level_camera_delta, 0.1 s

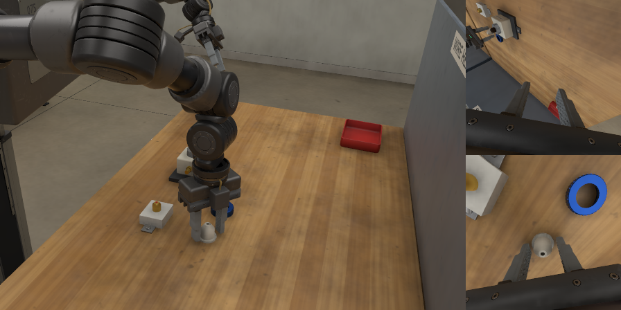R -16 557 728, 0 100 0, 84 0 55, 44. L -21 403 1323, 35 65 -67, 36 57 74, 45. Base. Camera 575, 3 47 88, 100 -6 0

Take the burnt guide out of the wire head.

R500500500500500500500 L506511439487512501500 B500500500
